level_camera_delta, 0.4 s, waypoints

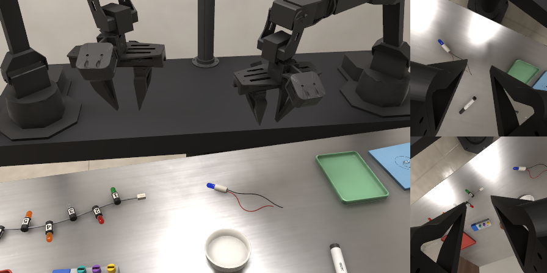R -132 364 561, 6 100 -5, 100 -6 -8, 39. L 126 414 592, -2 100 4, 95 1 31, 36. Camera 559, 1 61 79, 100 -1 0

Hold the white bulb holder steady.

R539536518490538474491 L468541475507458508501
